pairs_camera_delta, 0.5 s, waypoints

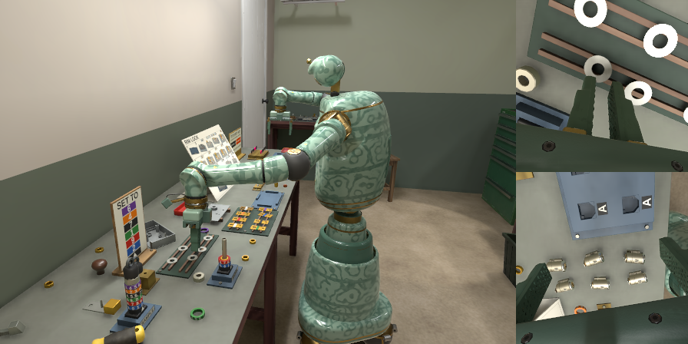R 124 -227 1918, -1 95 30, 99 5 -13, 110. L -186 220 997, -3 99 17, 7 -16 98, 15. Base. Camera 558, 0 -95 -30

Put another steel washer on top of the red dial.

R: position x=+0 y=+0 z=+0 | L: position x=-10 y=-6 z=-12 rotation rx=+8.3 ry=-7.3 rz=-3.6 | base forward=+0 left=+0 turn_left=+0.0
